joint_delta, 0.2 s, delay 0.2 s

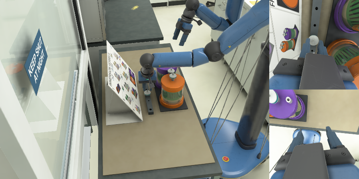R joints -9 -7 138 2 -111 -6, 405 -159 219, 32 8 -94, 27 -96 1, 70. L joints -8 36 53 14 -88 -87, 628 87 82, -2 -24 -97, -100 7 0, 25. Torso joints 832. Base. Camera 765 1216 1026, -4 -77 -64, -99 10 -5

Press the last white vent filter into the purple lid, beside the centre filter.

L499507459500534493500 B500500500
